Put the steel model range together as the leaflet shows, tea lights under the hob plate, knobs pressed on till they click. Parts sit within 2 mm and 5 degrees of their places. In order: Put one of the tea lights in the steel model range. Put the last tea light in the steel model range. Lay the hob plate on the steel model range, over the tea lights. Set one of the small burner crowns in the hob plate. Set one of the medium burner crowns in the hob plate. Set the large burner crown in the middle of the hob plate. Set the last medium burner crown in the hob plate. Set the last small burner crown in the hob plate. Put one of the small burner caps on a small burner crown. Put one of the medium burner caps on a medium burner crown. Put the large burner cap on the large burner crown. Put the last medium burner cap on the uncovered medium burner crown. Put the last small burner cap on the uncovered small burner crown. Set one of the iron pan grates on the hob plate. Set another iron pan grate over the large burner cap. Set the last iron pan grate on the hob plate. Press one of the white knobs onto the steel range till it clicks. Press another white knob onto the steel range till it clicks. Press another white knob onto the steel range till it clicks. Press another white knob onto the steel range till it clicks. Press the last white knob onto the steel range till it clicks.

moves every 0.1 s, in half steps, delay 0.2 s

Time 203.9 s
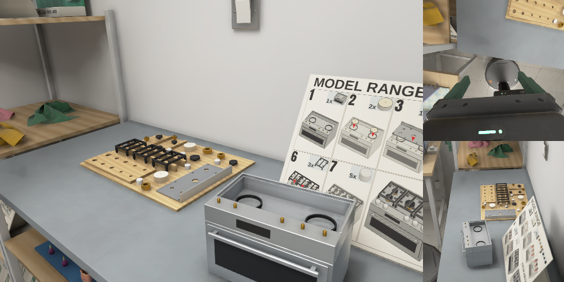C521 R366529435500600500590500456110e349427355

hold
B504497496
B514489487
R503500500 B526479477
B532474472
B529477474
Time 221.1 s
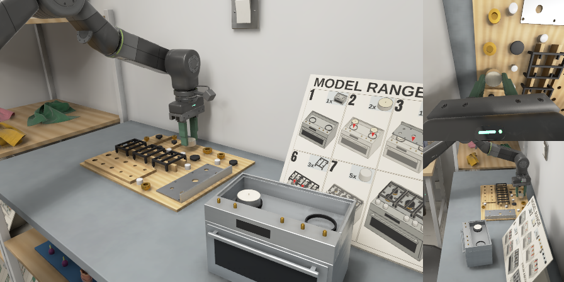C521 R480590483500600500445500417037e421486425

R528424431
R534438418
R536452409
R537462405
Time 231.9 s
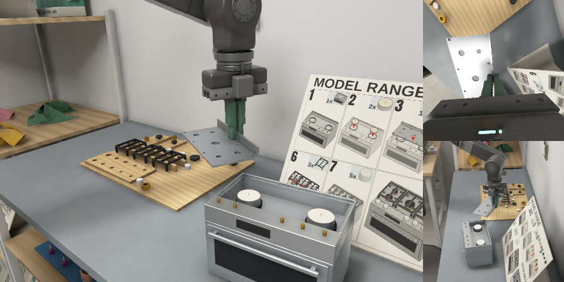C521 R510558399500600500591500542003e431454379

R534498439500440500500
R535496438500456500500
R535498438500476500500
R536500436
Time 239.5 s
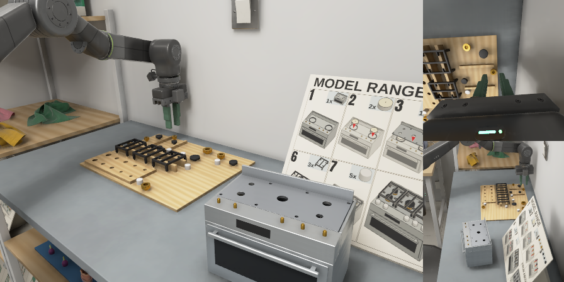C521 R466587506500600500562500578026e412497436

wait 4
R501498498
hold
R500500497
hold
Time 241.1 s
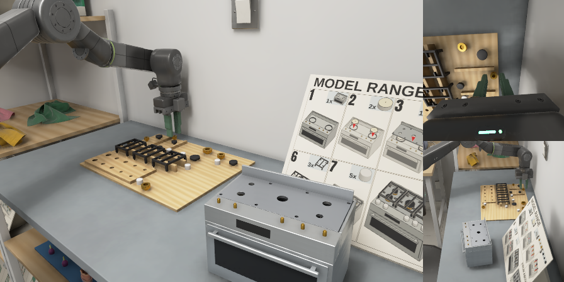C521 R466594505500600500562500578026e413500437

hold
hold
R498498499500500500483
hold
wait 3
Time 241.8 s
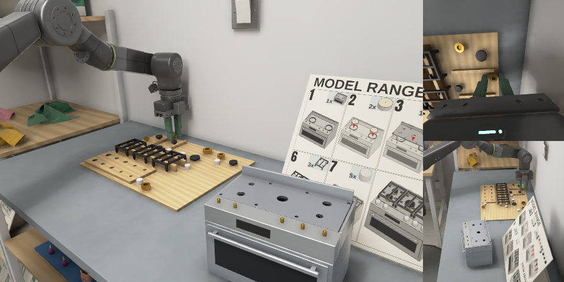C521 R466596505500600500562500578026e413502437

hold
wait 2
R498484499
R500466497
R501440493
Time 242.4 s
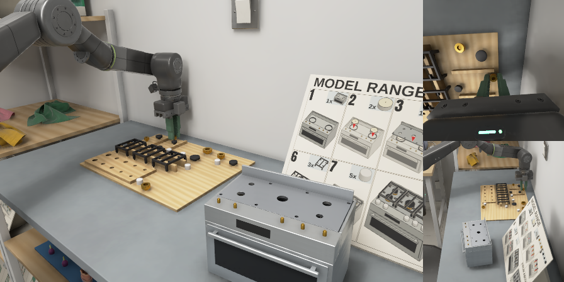C521 R466596505500600500562500578016e413502437

R503422487500502500500
R509410471500508500500
R515410452500516500500
R521418433499526502500
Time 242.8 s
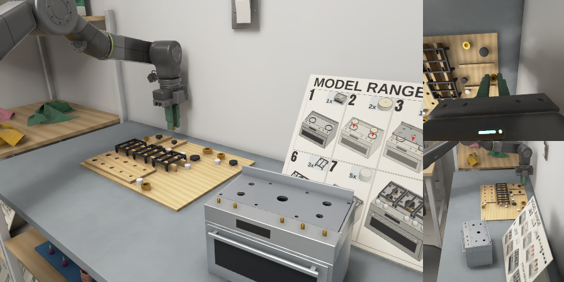C521 R467585504500600500563500578016e412495435

R525430419499532502500
R530446410500536500500
R533456404500536500500
R534466400499536502500
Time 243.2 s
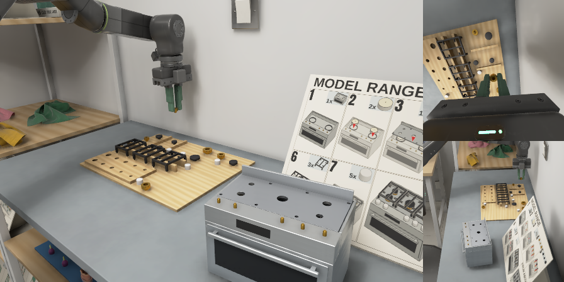C521 R471568491500600500575500566016e413478425

R534474397500536500500
R534480397498536499500
R534482397498536499500
R534488397500536500500
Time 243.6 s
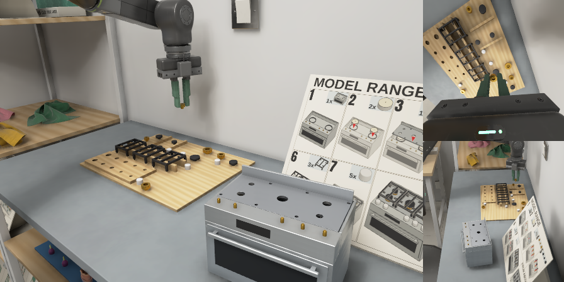C521 R478561473500600500589500546016e416465412

R535490395500536500500
R535494395499536502500
R534496397499536502500
R534498397498534499500
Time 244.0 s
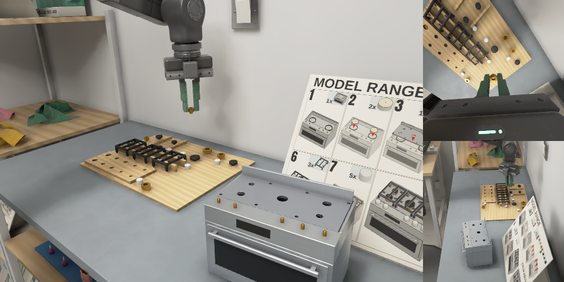C521 R485558451500600501598500521016e418457400

R533498394498534499500
R533498394500536500500
R534498397500536500500
R534498397498536499500
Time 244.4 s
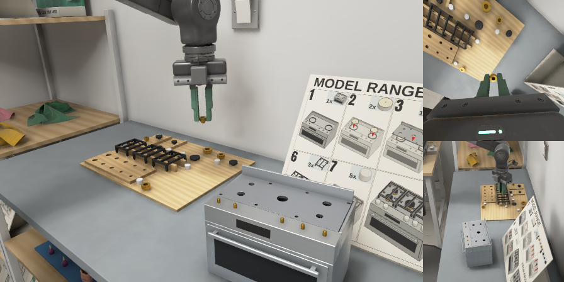C521 R493557429500600500600500495016e422452390

R534496397498536499500
R534498397500536500500
R534498397500534500500
R534502397498528499500
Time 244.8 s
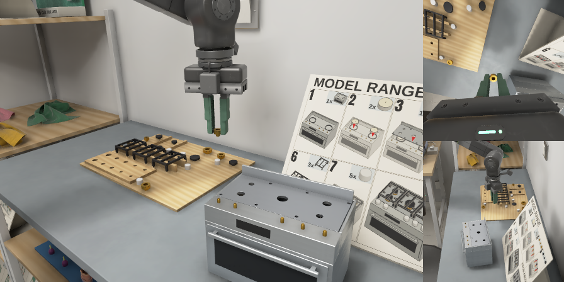C521 R502557404500600500594500465016e426450379

R532504398498520499500
R529512409500512500500
R524518423
R514524454
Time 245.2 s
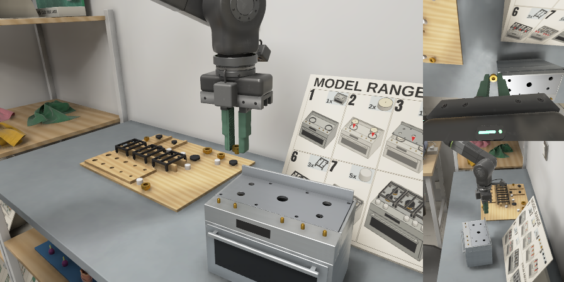C521 R509558382500600500584500446016e431451370

R504524480
R498516496
hold
R497498500
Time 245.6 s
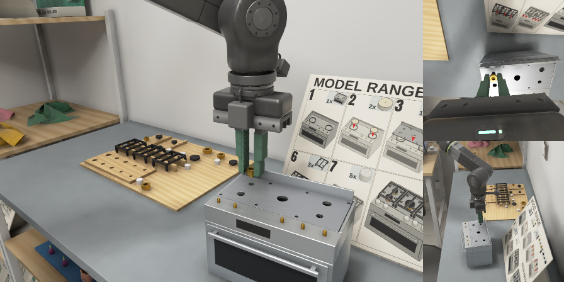C521 R513563371500600500583500444016e436453365

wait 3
R497498500
R496498502
hold
hold
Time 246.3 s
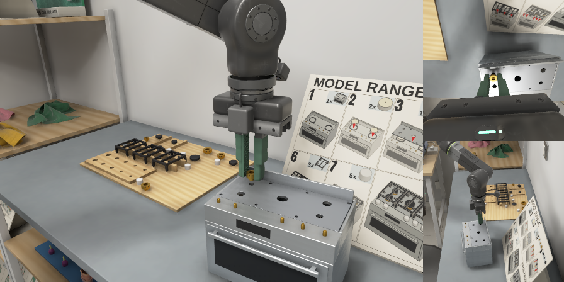C521 R513564371500600500583500444016e436454365

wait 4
R498504499
R498510499
R498510499
R496508499
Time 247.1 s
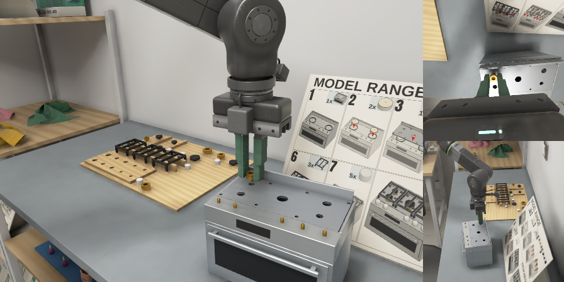C521 R513565371500600500583500444016e436454366

R496508499
R498508499
hold
hold
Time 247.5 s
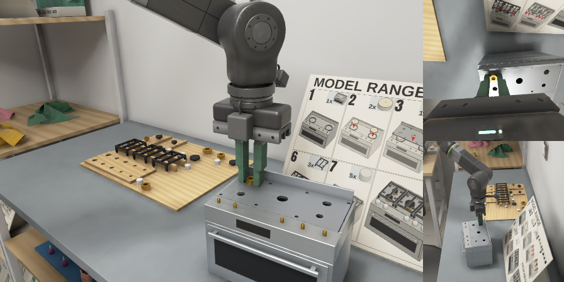C521 R513567371500600500583500444016e437455366

hold
R497498500500500500510
R497498500500500500506
hold
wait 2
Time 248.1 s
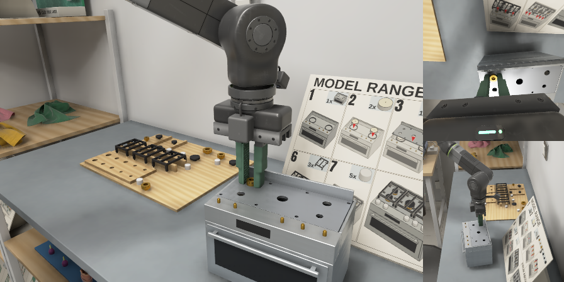C521 R513567371500600500583500444016e437455366

hold
R497490500
R497476500
R485466511
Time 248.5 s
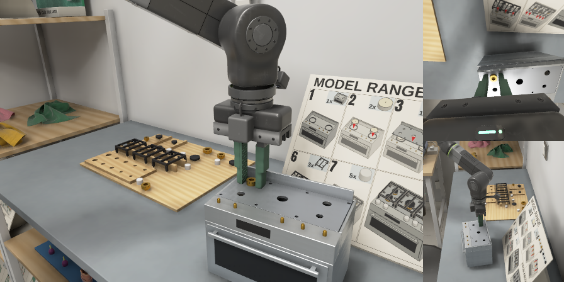C521 R513567371500600500583500444022e437455366

R461464533
R439470556498498499510
R424482569
R417492574500496500500
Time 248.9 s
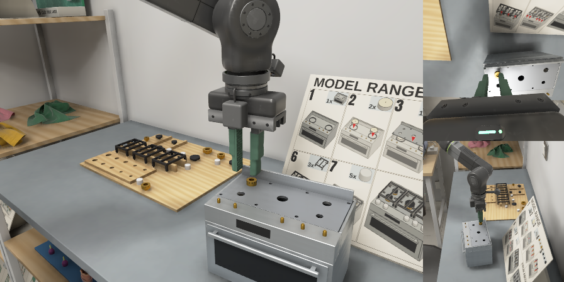C521 R511563373500600500583500444022e433451367

R416496576502492501500
R416496576502490501500
R416498576500490500500
R416504576500490500500
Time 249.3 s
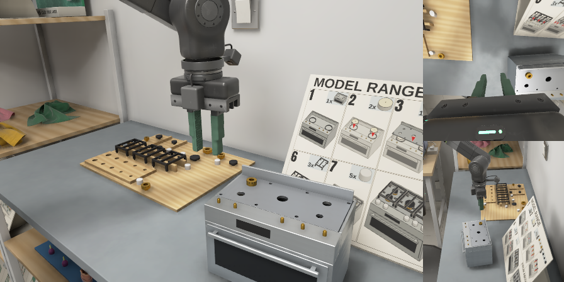C521 R493559390500600500585500447032e421445373

R416510576502490501500
R418518574502492501500
R422530572500492500500
R428548565500492500500
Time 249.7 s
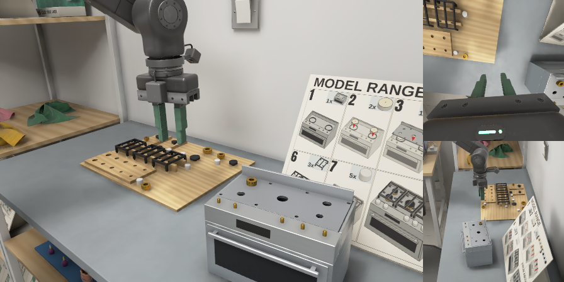C521 R476560406500600500589500454032e411441379

R437568554502492501500
R455580540
R471584525
R485572511
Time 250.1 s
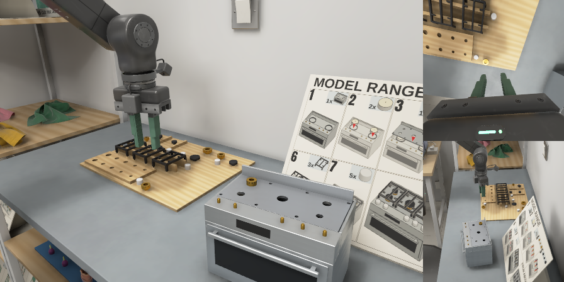C521 R461571420500600500591500459032e407443388

R493552502
R498528499
R498510499
hold
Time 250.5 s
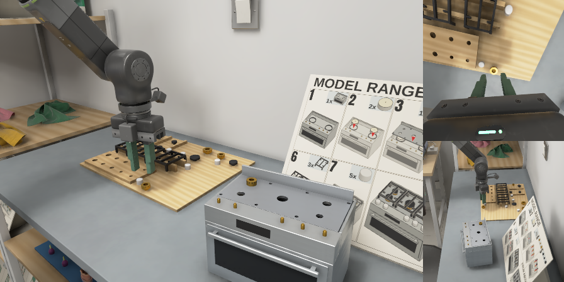C521 R457586424500600500591500460032e412451397

hold
R500506500
R500516500
R500528500
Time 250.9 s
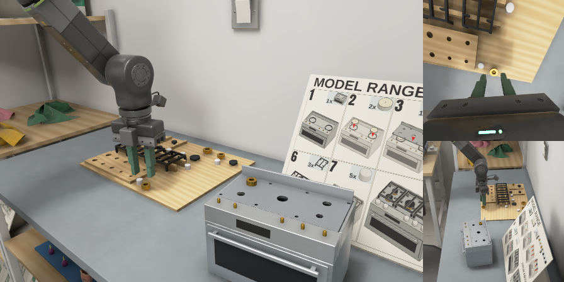C521 R457588424500600500591500460032e413452398

R498532499
R498528499
R498520499
hold
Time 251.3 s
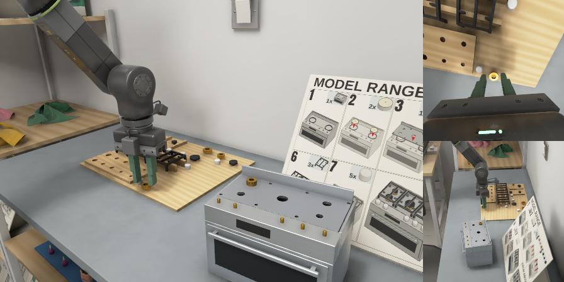C521 R457594424500600500591500460032e415455401

hold
R498498499500500500482
hold
R498500499
hold
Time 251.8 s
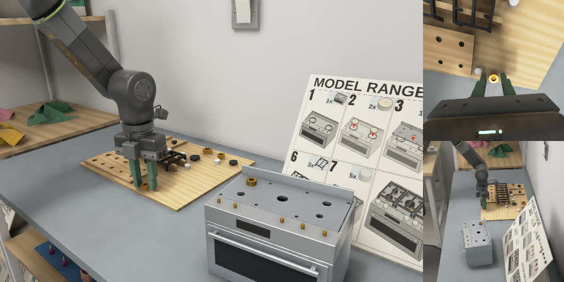C521 R457596424500600500591500460032e416457402

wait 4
R498498499500500500490
R498496499
R498484499
R498466499
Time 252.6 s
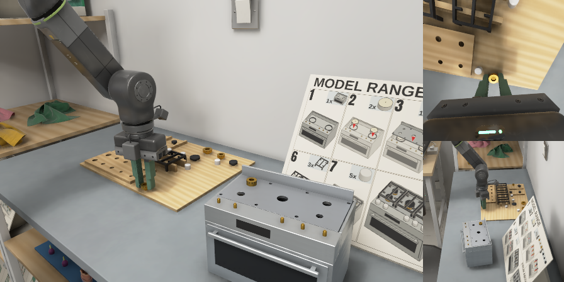C521 R457596424500600500591500460021e416457402

R501440496
R507420492
R517408483
R530406471500502500500
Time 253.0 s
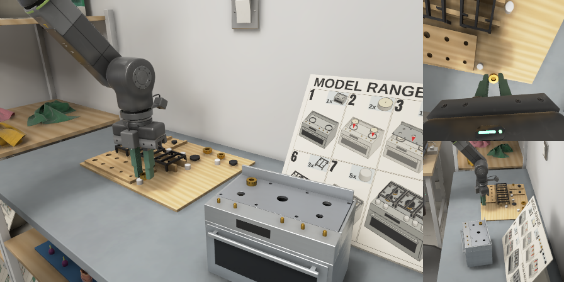C521 R458587424500600500591500460021e413452399

R547414458500504500500
R559426448500506500500
R569442438498506499500
R576454433498506499500
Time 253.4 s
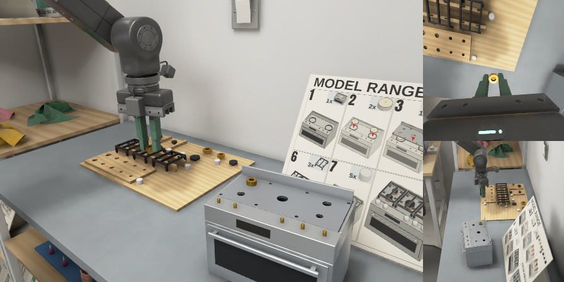C521 R464570418500600501591500458021e409443387

R579468430500506500500
R580476429500506500500
R581484427498506499500
R581490427498506499500
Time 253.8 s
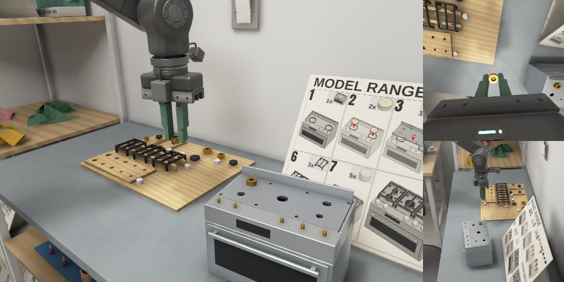C521 R482559403500600501589501454021e413442378

R581494427498506499500
R581496427498506499500
R581498427500506500500
R581498427500506500500
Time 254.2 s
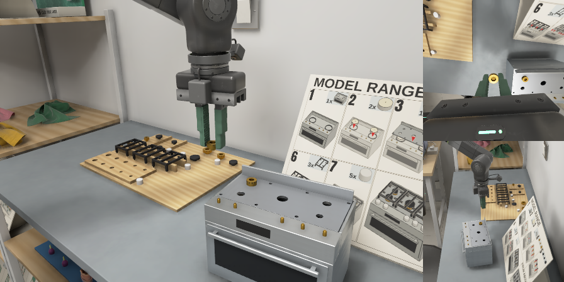C521 R498557389500600500587500450021e423446372

R581498427498506499500
R580498429500506497500
R581502427
R578504428500504500500
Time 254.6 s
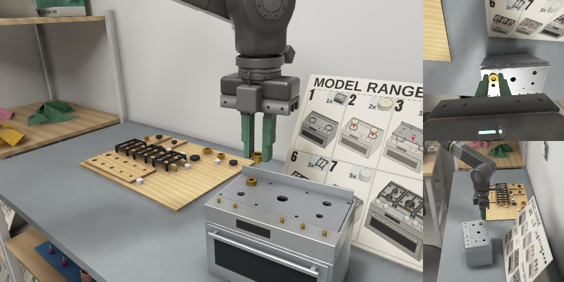C521 R518557372499600500584501446021e435453366

R572512435
R560518446
R536524468
R513524485500500497500
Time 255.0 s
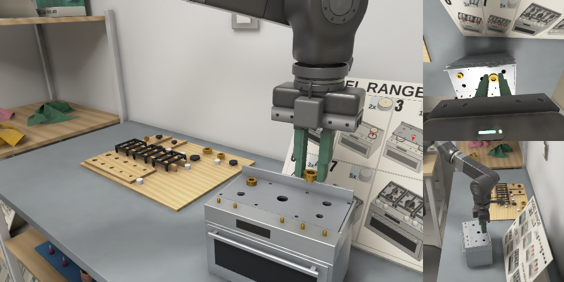C521 R533559359499600500583501444021e448464360

R500514497
hold
R497500500
hold
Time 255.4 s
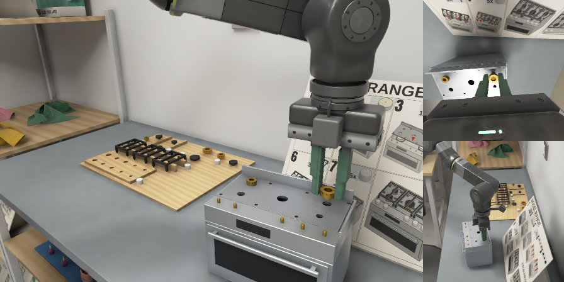C521 R539564354500600500583500444021e452470358

R497498500
hold
R497500500
R498506499
R498510499
R498510499
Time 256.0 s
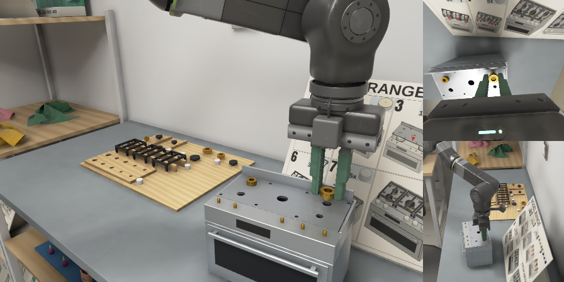C521 R539564354500600500583500444021e452470358

R497508500
R497506500
R497504500
hold
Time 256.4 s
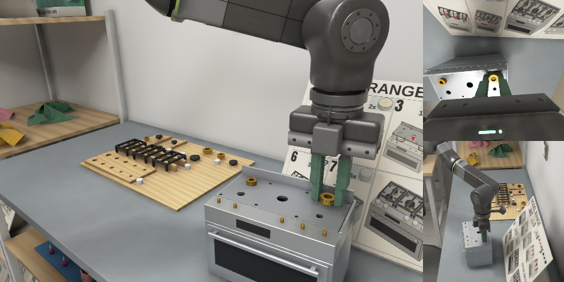C521 R539567354500600500583500444021e453471358

hold
R498498499500500500510
R498498499500500500506
hold
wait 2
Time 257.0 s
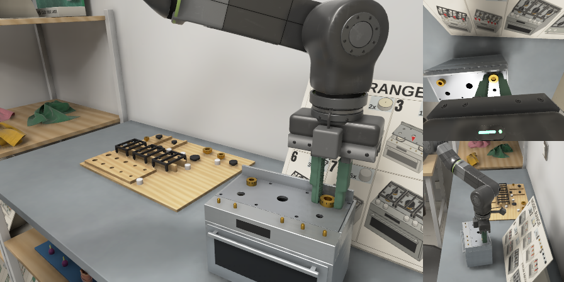C521 R539567354500600500583500444021e454471358

hold
R497496500
R497482500
R495468506
R484462531
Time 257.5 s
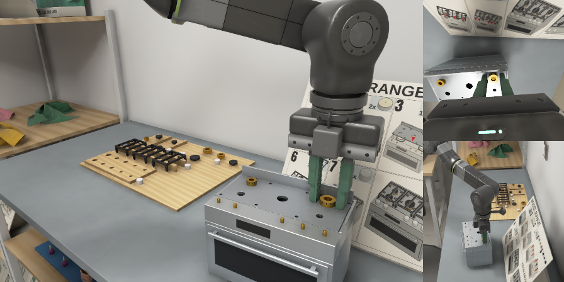C521 R539567354500600500583500444027e454471358

R473468562500500500511
R465476586
R460486598
R458494604
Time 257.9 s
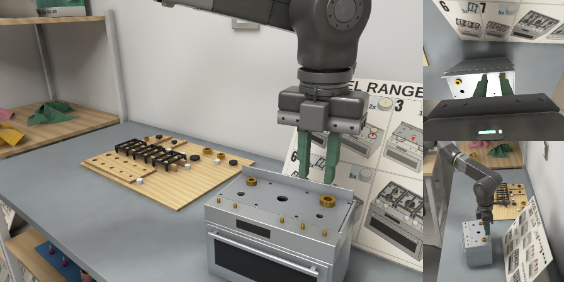C521 R535560363500600500583500444027e450467361

R457498605
R457498605
R458496604
R458498604
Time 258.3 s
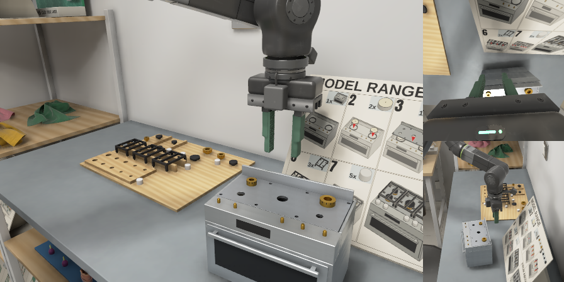C521 R527559386500600500583500444038e444463372

R458498604
R458498604
R459498605
R458502607
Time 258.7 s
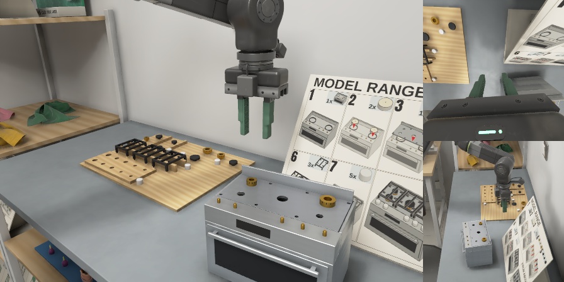C521 R518559408500600500583500444038e438462382

R457502605
R458504604
R459508602
R459516602
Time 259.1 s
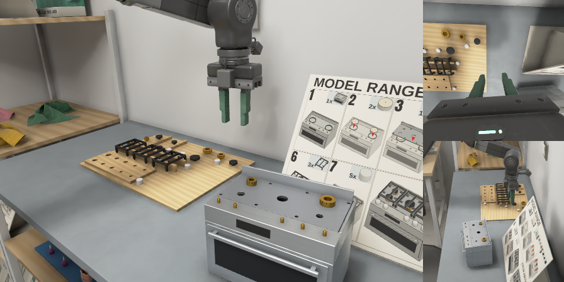C521 R510560431500600500583500444038e433464393

R459518602
R458526601
R460536598
R464552591
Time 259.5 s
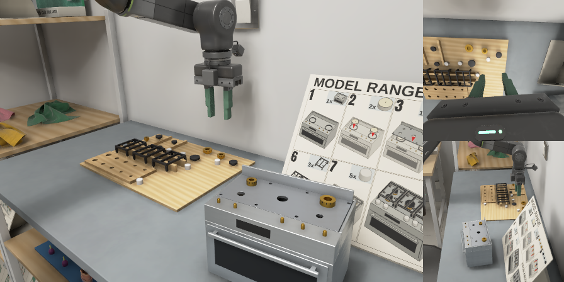C521 R502564453500600500583500444038e430469405

R469564579
R476574556
R485574532
R493560515
